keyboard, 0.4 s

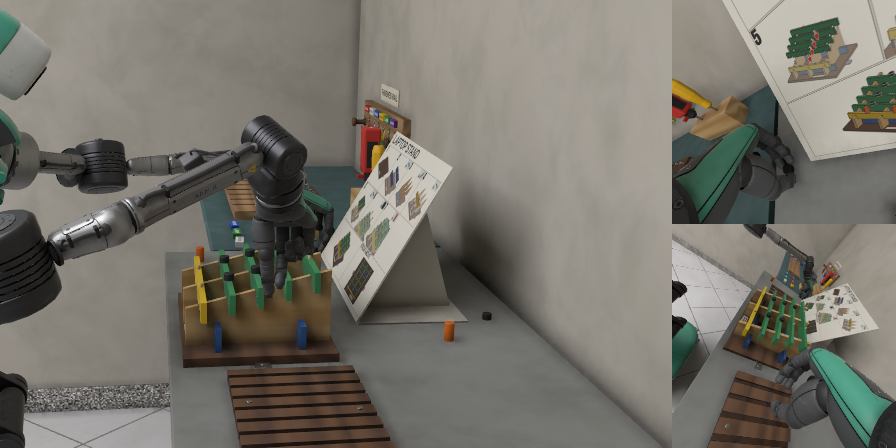R -74 372 1228, 0 100 0, 8 0 100, 22, tips 15 28 124, 24 65 126, 6 65 125, -10 40 66, -21 39 60. L -28 520 1986, 0 100 -1, -86 0 -51, 10, tips 15 -33 125, 24 -57 126, 6 -59 125, -10 -40 66, -21 -39 59. Base. Camera 531, 1 23 97, 100 -3 0

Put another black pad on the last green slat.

L> a1 r24 s4 e2 x10 thumb 1 -6 -2 index -1 2 -1 middle 0 2 -2 ring 0 0 -3 little 0 0 -2
